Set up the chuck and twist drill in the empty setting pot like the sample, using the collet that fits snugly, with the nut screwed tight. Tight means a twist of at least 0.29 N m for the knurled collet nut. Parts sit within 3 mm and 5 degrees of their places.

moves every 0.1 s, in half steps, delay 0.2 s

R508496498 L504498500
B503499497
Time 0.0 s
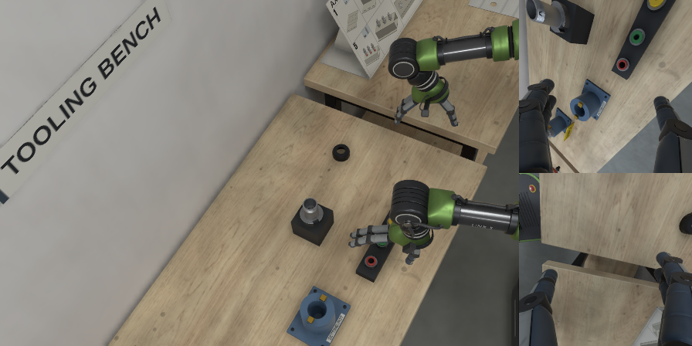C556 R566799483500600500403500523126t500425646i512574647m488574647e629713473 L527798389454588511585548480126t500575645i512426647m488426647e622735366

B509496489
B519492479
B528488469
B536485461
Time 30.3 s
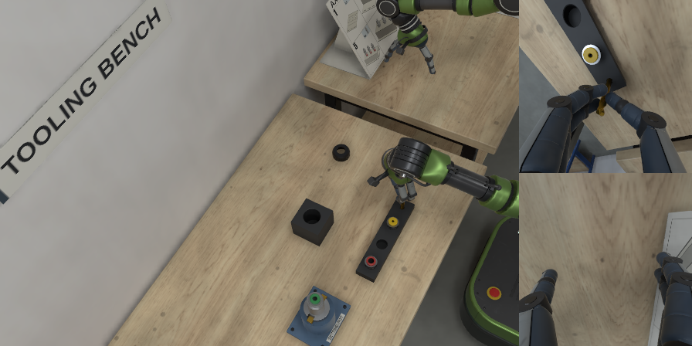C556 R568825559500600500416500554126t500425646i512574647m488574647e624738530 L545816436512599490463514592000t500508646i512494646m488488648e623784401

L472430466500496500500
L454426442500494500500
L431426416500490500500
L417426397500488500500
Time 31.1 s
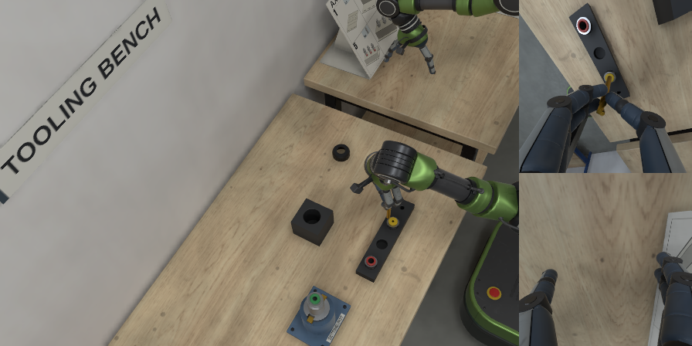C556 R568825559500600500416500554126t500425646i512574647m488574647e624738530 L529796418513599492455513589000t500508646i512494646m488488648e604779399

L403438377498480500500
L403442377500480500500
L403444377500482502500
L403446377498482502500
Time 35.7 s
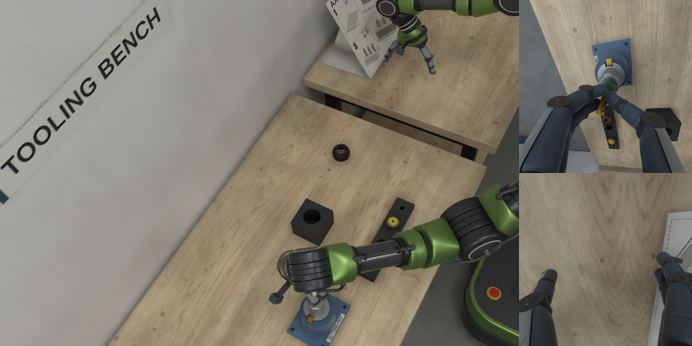C556 R568825559500600500416500554126t500425646i512574647m488574647e625738530 L484791362515599495433514573000t500508646i512494646m488488648e569752376

Lt500502500i500498500m500498500
Lt500503500i500497500m500497500
Lt500504499i500495500m500496499
Lt500499500i500499500m500500499
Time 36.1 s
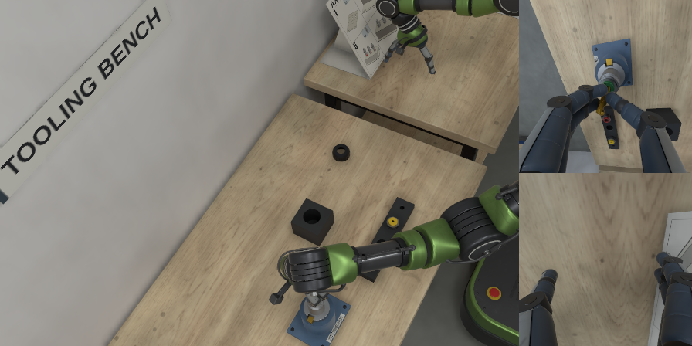C556 R568825559500600500416500554126t500425646i512574647m488574647e625738530 L484791362515599495433514573003t500510646i512493646m488487648e569752376

L502488502t500508500i500492501m500494500
L502474502t500515500i500484501m500487500
L502452502t500523499i500476500m500479499
L504436502t500520499i500479500
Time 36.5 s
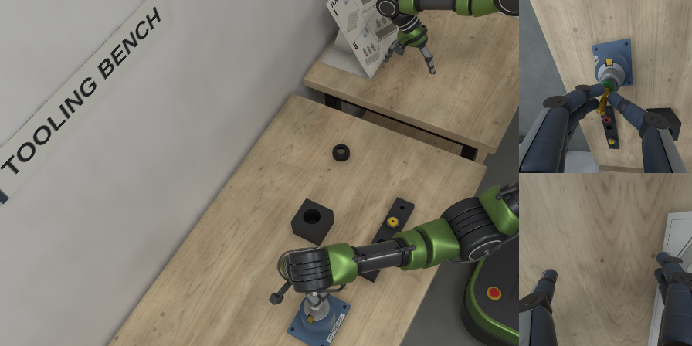C556 R568825559500600500416500554126t500425646i512574647m488574647e625738530 L484791362515599495433514573008t500512646i512490646m488484647e568752376

L506436512
L508450528
L514474558
L521496586
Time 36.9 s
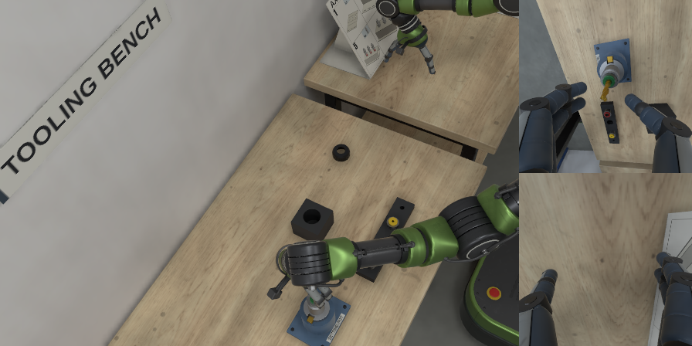C556 R568825559500600500416500554126t500425646i512574647m488574647e625738530 L484782363515599495433513573055t500537645i512465647m488464647e567751376

L527516616500502502500
L529528636
L531538648500502502500
L533542652498502502500
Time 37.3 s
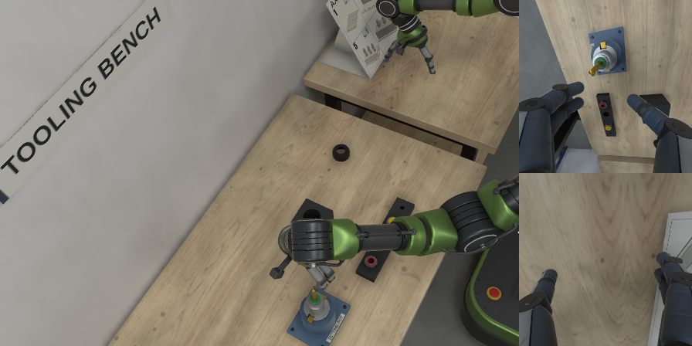C556 R568825559500600500416500554126t500425646i512574647m488574647e625738530 L486782377514599495434513574057t500538645i512464647m488464646e570756384

L533546652500504504500
L533550652
L533552650500504504500
L533552650
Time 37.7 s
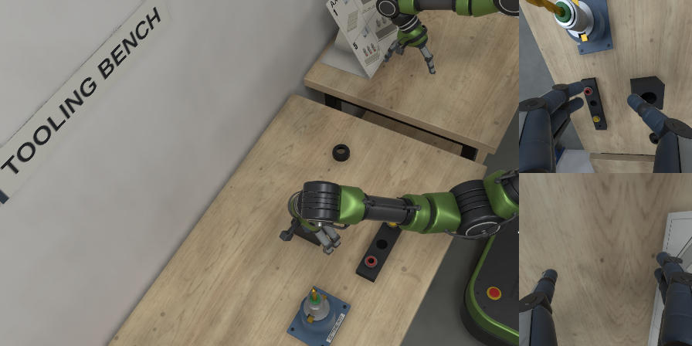C556 R568825559500600500416500554126t500425646i512574647m488574647e625738530 L491789400513599494435513575057t500538645i512464647m488464646e577764395

L533552650500504504500
L533554650500504504500
L533556650500504504500
L533558648500502506500
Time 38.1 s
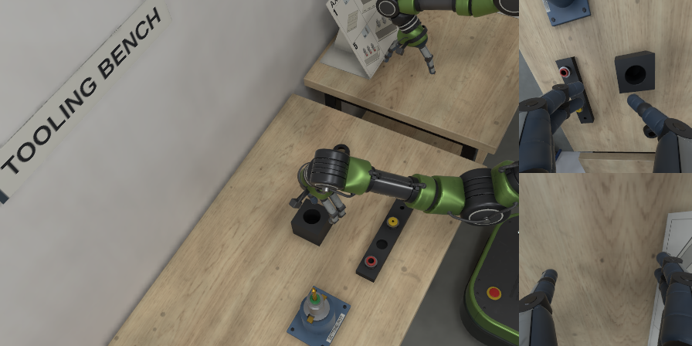C556 R568825559500600500416500554126t500425646i512574647m488574647e624738530 L496797424511599493436512576057t500538645i512464647m488463646e583768405

L533558648500502506500
L533560646
L531560646500504504500
L531562646
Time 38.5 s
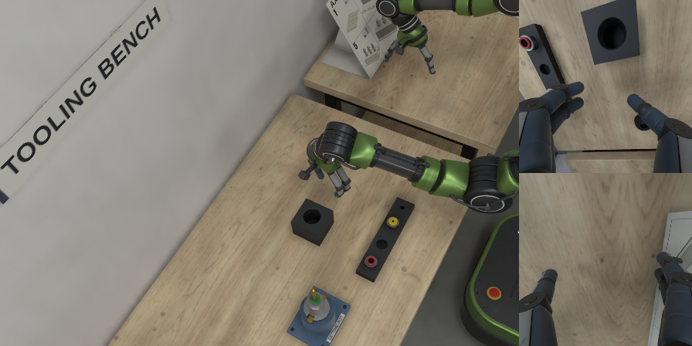C556 R568825559500600500416500554126t500425646i512574647m488574647e625738530 L500807448508599493437511577057t500538645i512464647m488463646e588770414

L531564644502504504500
L529564638
L529562622502502504500
L523556602
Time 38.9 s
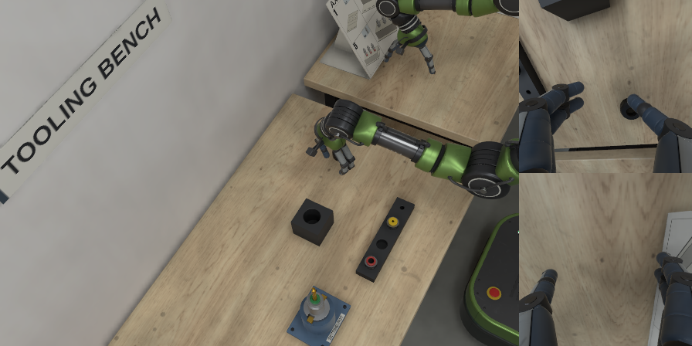C556 R568825559500600500416500554126t500425646i512574647m488574647e625738530 L505817471507599492438510578057t500538645i512464647m488463646e589768423

L518544574
L512534546
L506518522
hold
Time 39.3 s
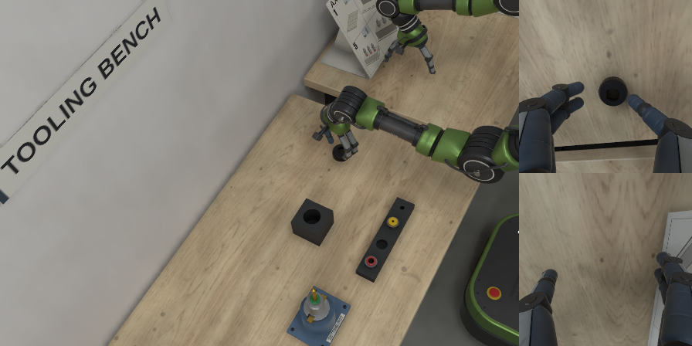C556 R568825560500600500416500554126t500425646i512574647m488574647e625738530 L508826487506600492438510578057t500538645i512464647m488463646e588765430

L502502502
hold
hold
hold
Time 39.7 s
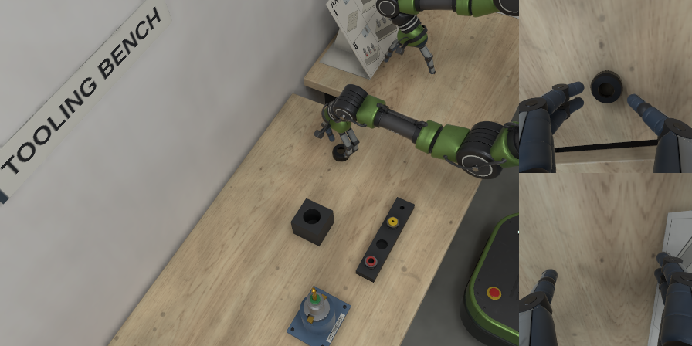C556 R568825560500600500416500554126t500425646i512574647m488574647e625738530 L509828489506600493438509578057t500538645i512464647m488463646e588764430

hold
hold
L502498496
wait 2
L500498498
hold
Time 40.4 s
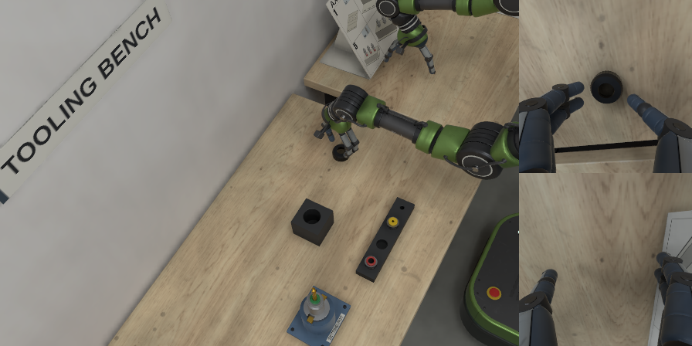C556 R568825560500600500416500554126t500425646i512574647m488574647e625738530 L509828489506600493438509578057t500538645i512464647m488463646e588764430

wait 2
L502506498
L504514498
L504530498
L502540498t500496500i500504500m500504500
L502540498500500502500t500495500i500505500m500505500
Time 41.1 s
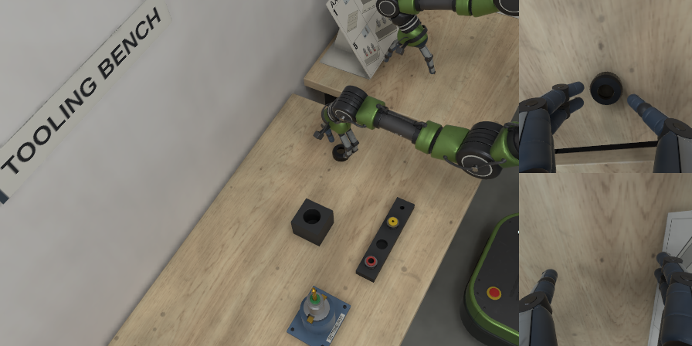C556 R568825560500600500416500554126t500425646i512574647m488574647e625738530 L509830489506600493438509578057t500538645i512464647m488463646e588764430

L502532498i500505500m500505500
Lt500495500i500505500m500505500
Lt500495500i500505500m500505500
Lt500500501i500505500m500499500
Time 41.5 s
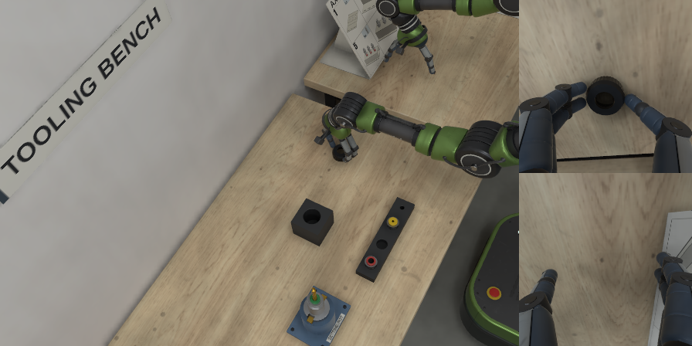C556 R568825560500600500416500554126t500425646i512574647m488574647e625738530 L509835488505600493438509578049t500534645i512468647m488467647e588764430

Lt500497500i500502500m500503500
Lt500490497i500507498m500508498
Lt500483495i500512497m500513497
Lt500483495i500513497m500514497
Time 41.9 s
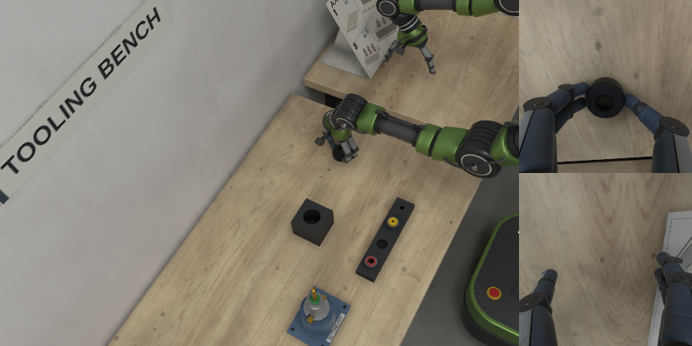C556 R568825559500600500416500554126t500425646i512574647m488574647e625738530 L509836488505600493438509578046t500533646i512470647m488468647e588764430

Lt500483496i500514497m500515497
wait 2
R506492496e496488502 L502494498m500514497
R506480496e496476502 L502482500e494476504
R506460496e496458502 L502464500e494458504
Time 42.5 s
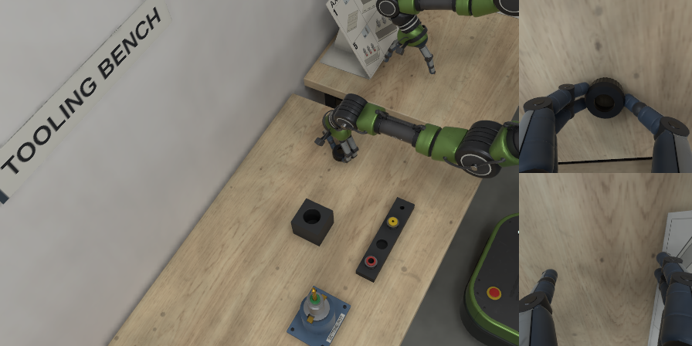C556 R568825560500600500416500554126t500425646i512574647m488574647e625738530 L509836488505600493438509578043t500531645i512471646m488470646e588764430

R506442496e502452500 L502442500e494444504
R508428496e498438502 L502428498e494438502
R508424496e496430502 L502424498e496436502
R508428496e492424504 L502428498e494434504
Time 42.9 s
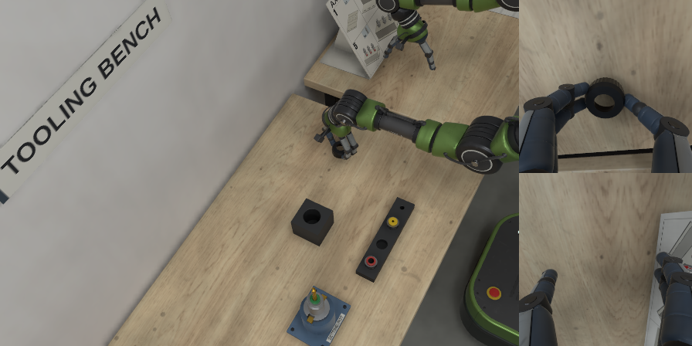C556 R568818560500600500416500554126t500425646i512574647m488574647e625732529 L508830489505600493438509578043t500531645i512471647m488470646e588757430

R506434496e496430502 L502436500e492432504
R508450496e494428504 L502450500e490434506
R508468496e494448504
Re492466504
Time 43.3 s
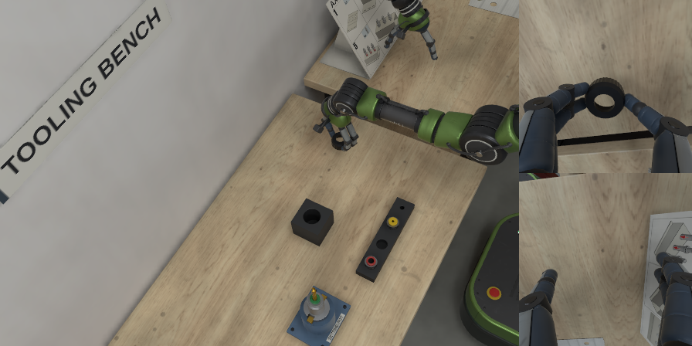C556 R568808559500600500416501554126t500425646i512574647m488574647e625722529 L508819489505600493438509578043t500531645i512471647m488470646e588748430

hold
hold
L500490488
L498486476500498500500
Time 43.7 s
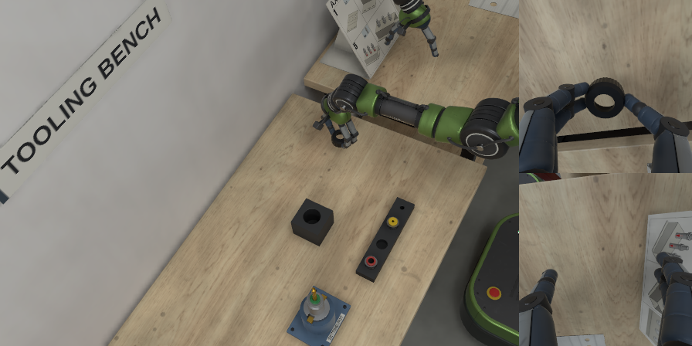C556 R568806559500600500416500554126t500425646i512574647m488574647e625719530 L509818489505600493438509578043t500531645i512471647m488470646e587745431

L494478452500494500500
L490472428500490500500
L485464400500484500500
L479454376500480500500
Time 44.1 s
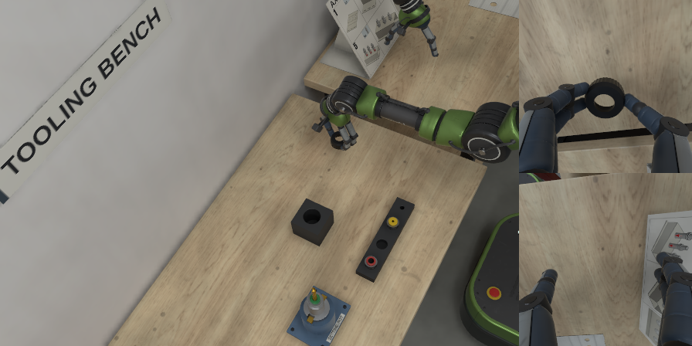C556 R568806560500600500416500554126t500425646i512574647m488574647e625719530 L507816483505600493436509577043t500531645i512471647m488470646e589747427

L477450362500474500500
L475446354500472500500
L475446352500468500500
L475446350500466498500
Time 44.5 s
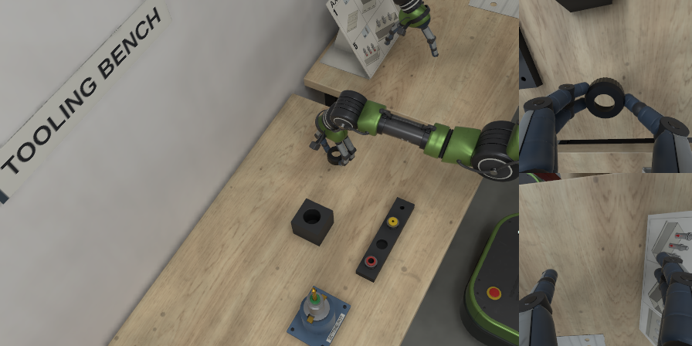C556 R568806559500600500416500554126t500425646i512574647m488574647e625719530 L503809463506600494427508568043t500531645i512471647m488470646e592752417

L477446350500464498500
L475446350498464498500
L475448350498462500500
L475448350498462500500
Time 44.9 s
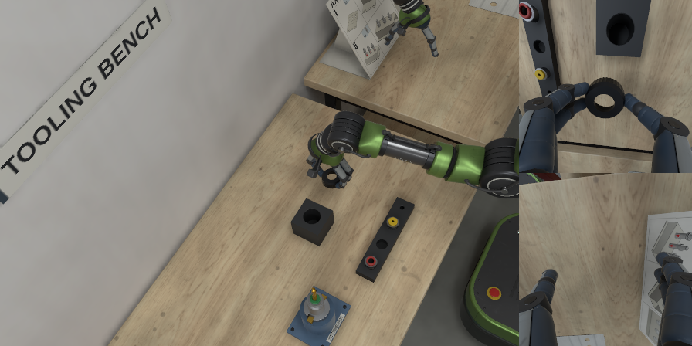C556 R568806559500600500416500554126t500425646i512574647m488574647e625719530 L499800439507600496416508553043t500531645i512471647m488470646e593754409

L477448350500462500500
L477448350500462500500
L475448350500462500500
L475450350498464500500
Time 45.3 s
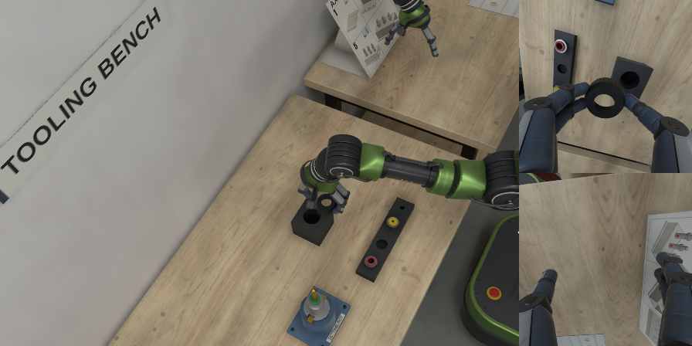C556 R568806559500600500416500554126t500425646i512574647m488574647e625719530 L494793415508600498406508534043t500531645i512471647m488470646e591754402

L475450350498464500500
L477452350498468500500
L477454352498470500500
L477456354500474500500
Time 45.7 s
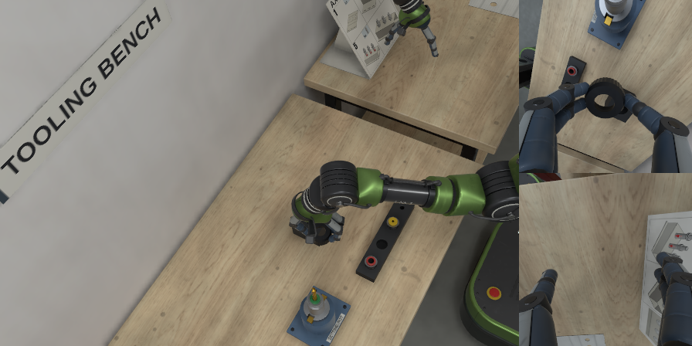C556 R568806559500600500416500554126t500425646i512574647m488574647e625719530 L490786394509600499402509517043t500531645i512471647m488470646e588752396

L479464368500478500500
L483474388500482500500
L489486418498488500500
L494494446
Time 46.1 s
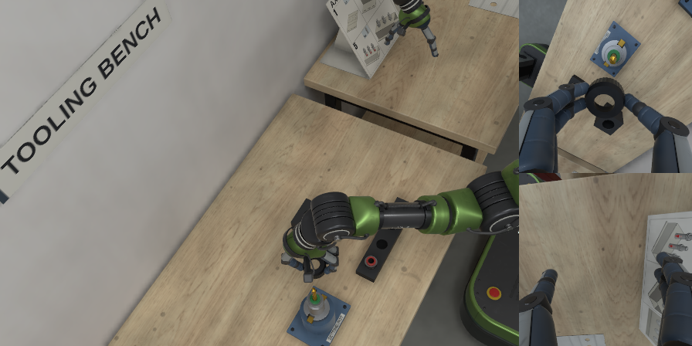C556 R568806559500600500416500554126t500425646i512574647m488574647e625719530 L486780372509600501400509503043t500531645i512471647m488470646e582748387

L500498472498496500500
L500498488
L502496496
hold
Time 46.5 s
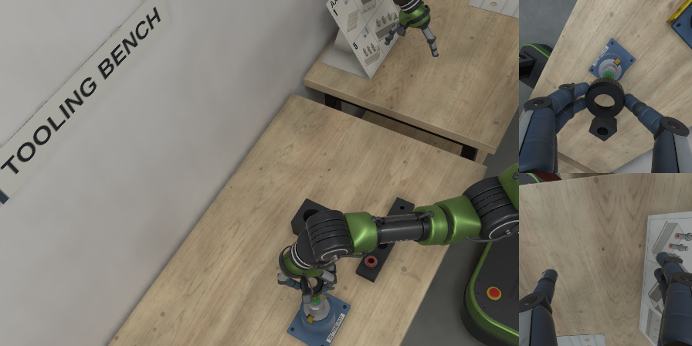C556 R568806559500600500416500554126t500425646i512574647m488574647e625719530 L485780363509600500400509499043t500531645i512471647m488470646e579745383

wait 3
L504496502
L504496504
hold
hold
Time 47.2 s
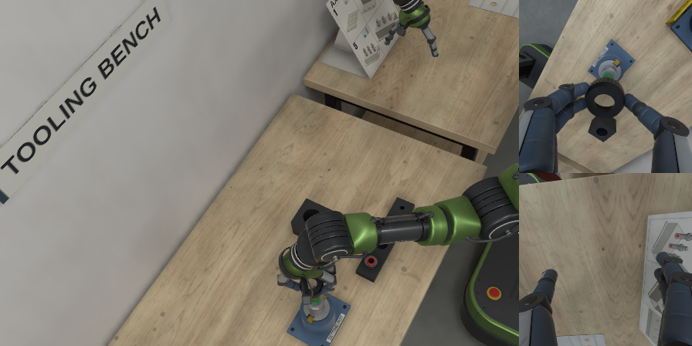C556 R568806559500600500416500554126t500425646i512574647m488574647e625719530 L485780363509600500400509498043t500531645i512471647m488470646e579745383

hold
L504504500
L504516500
L506538500500498502500
L506558502500496502500
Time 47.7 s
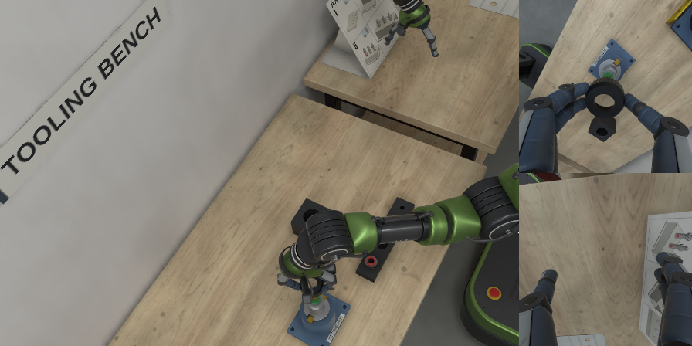C556 R568806559500600500416500554126t500425646i512574647m488574647e625719530 L485781363509600500400509498043t500531645i512471647m488470646e579745383

L506572502
L506576502500496502500
L504568500
L504558500
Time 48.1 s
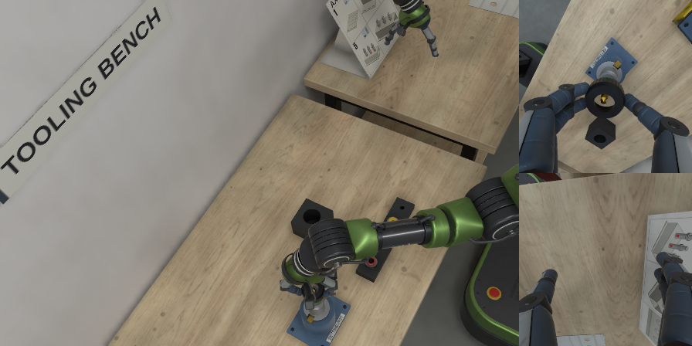C556 R568806559500600500416500554126t500425646i512574647m488574647e625719530 L485791363509600501400509497043t500531645i512471647m488470646e581747383

L504544500
L504532502
L504524502
L504518502
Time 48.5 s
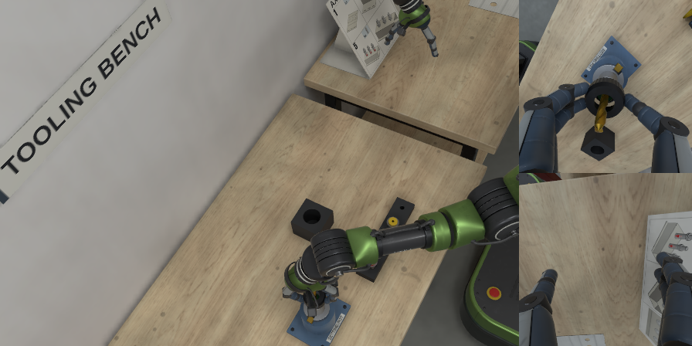C556 R568806559500600500416500554126t500425646i512574647m488574647e625719530 L485800363508600501400508496043t500531645i512471647m488470646e583748384

L504512502
hold
hold
hold
